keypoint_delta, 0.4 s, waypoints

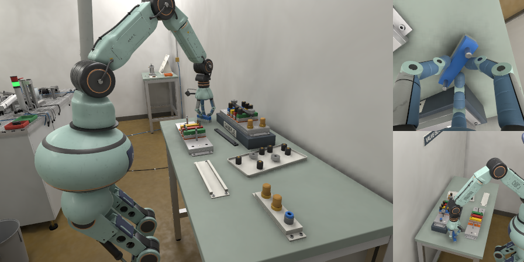R 28 356 1179, 0 100 0, 73 0 68, 22, tips 0 -21 146, 15 11 145, -15 11 145. Base. Camera 390, -2 35 94, 100 4 0

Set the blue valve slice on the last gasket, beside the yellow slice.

R470408435519499499477500492t500507497i498495498m503495498 B500500500
